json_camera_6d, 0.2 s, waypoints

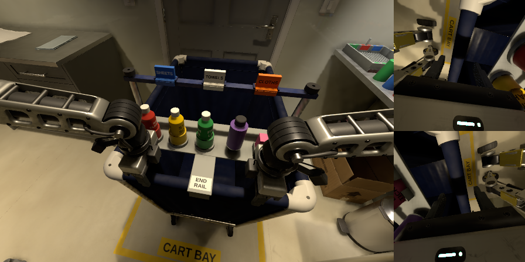R 157 153 422, 0 67 74, -17 73 -66, 66. L -134 116 456, 3 66 75, 17 -74 65, 66. Base. Head 3 47. Camera 478, 0 -68 -73
{"right": {"position": [0.157, 0.153, 0.422], "rotation": [0.986, 0.126, -0.110, -0.167, 0.734, -0.658], "gripper": 0.066}, "left": {"position": [-0.134, 0.116, 0.456], "rotation": [-0.985, -0.107, 0.134, 0.169, -0.741, 0.650], "gripper": 0.066}, "base": [0.000, 0.000, 0.000], "head": [0.052, 0.820]}

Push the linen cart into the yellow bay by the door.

{"right": {"position": [0.157, 0.128, 0.393], "rotation": [0.986, 0.125, -0.112, -0.168, 0.732, -0.660], "gripper": 0.066}, "left": {"position": [-0.134, 0.090, 0.429], "rotation": [-0.985, -0.109, 0.133, 0.169, -0.739, 0.652], "gripper": 0.066}, "base": [0.000, 0.000, 0.000], "head": [0.060, 0.818]}
